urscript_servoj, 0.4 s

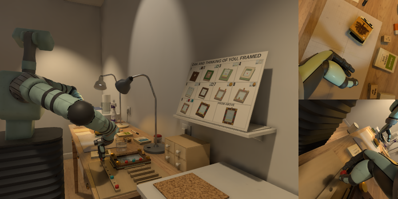R joints 55 60 -78 104 113 -48 -48, 372 -151 35, 0 0 -100, -17 99 0, 10, tips 13 24 105, 18 48 106, 4 46 106. L joints 62 67 -87 129 54 -88 -86, 447 241 112, 90 -15 -42, 33 -41 85, 13, tips 10 -16 105, 17 -43 105, 3 -42 105. Torso joints 269. Base. Camera 198 -1168 445, 41 91 -9, 91 -41 -1
servoj([0.9555, 1.0477, -1.3661, 1.8208, 1.9794, -0.8459, -0.8397]) # right
rq_move(222) # right
set_thumb([0.013, 0.024, 0.105]) # right
set_index([0.018, 0.048, 0.106]) # right
set_middle([0.004, 0.046, 0.106]) # right
servoj([1.0780, 1.1737, -1.5163, 2.2428, 0.9437, -1.5399, -1.4996]) # left
rq_move(212) # left
set_thumb([0.010, -0.016, 0.105]) # left
set_index([0.017, -0.043, 0.105]) # left
set_middle([0.003, -0.042, 0.105]) # left
set_torso([0.269])
set_base([0.000, 0.000, 0.0000])

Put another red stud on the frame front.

servoj([1.0639, 1.0508, -1.3488, 1.7716, 2.1220, -0.9396, -0.8370]) # right
rq_move(255) # right
set_thumb([0.013, 0.035, 0.102]) # right
set_index([0.017, 0.041, 0.104]) # right
set_middle([0.004, 0.046, 0.105]) # right
servoj([1.0770, 1.1718, -1.5169, 2.2387, 0.9425, -1.5368, -1.5018]) # left
rq_move(213) # left
set_index([0.017, -0.042, 0.105]) # left
set_middle([0.003, -0.041, 0.105]) # left
set_base([0.000, 0.000, -0.0001])
